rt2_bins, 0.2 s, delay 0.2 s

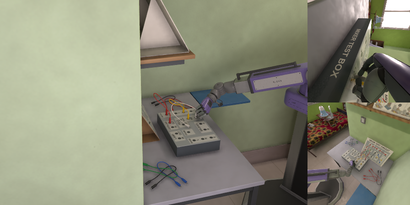R 488 -454 879, 61 -52 -60, 64 77 0, 0, tips 17 38 104, 19 57 104, 7 33 70, -8 29 64, -18 31 57. Base. Camera 1762 848 1928, -53 -71 -47, -80 60 0

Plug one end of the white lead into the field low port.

0 128 128 128 128 128 128 255 128 128 128 128 128 128 128 128 128 128 128 128 128 128 128 128 128 128
